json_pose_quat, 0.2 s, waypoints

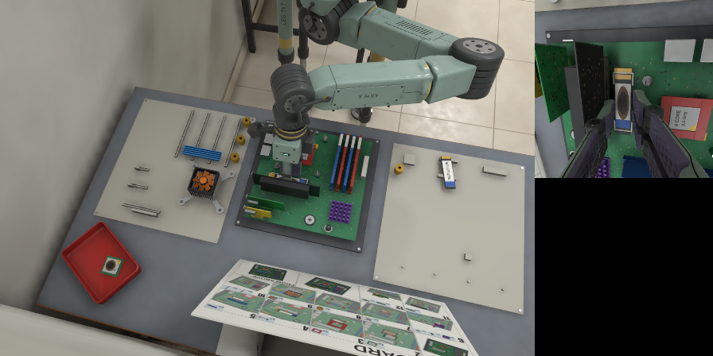R 620 -8 829, 19 0 -98, -98 0 -19, 21. Base. Camera 1014 102 1681, -40 -16 -90, -24 97 -7
{"arm": {"position": [0.620, -0.008, 0.829], "rotation": [0.068, -0.703, 0.704, -0.068], "gripper": 0.021}, "base": [0.000, 0.000, 0.000]}

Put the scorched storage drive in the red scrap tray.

{"arm": {"position": [0.621, -0.008, 0.825]}}
